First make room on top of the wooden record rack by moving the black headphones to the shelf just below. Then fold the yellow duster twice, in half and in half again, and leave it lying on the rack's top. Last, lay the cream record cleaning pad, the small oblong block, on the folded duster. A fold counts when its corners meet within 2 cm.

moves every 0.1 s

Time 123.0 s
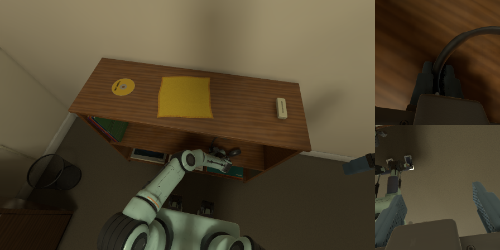C562 R626611272500600500598500482094e575560217 L549763347484572567597499523017e504671297

L499502500500500501528
hold
hold
L500499500
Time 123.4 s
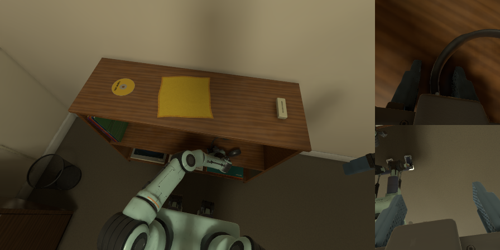C562 R626611272500600500598500482094e575560217 L549764346484572567597500523045e504671296

hold
hold
L501493499
L501485498
L501469495
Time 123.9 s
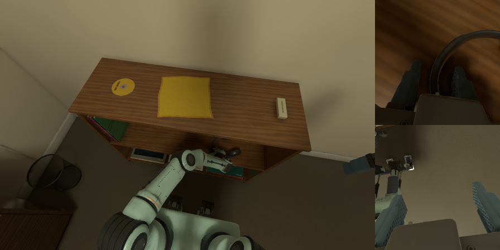C562 R626611272500600500598500482094e575560217 L549762346484572567597500523045e504670297

L501456490
L502448480497504500500
R499500501 L502447469493509500500e478453525
R495502504501499500500 L502450458489514500500
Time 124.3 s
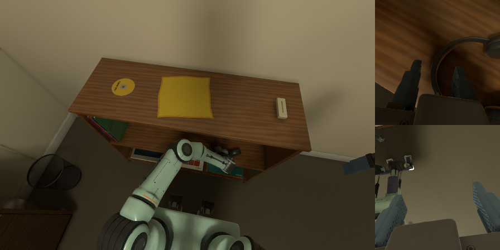C562 R626611272500600500598500482094e575560217 L550747340487574566598500519045e500656305

R488505510501497500493 L502453450487517500500
R477511519502493501500 L502455446487518500500
R466516529503489501494 L502456445486519500500
R457520537505487502500 L499456449486519501500
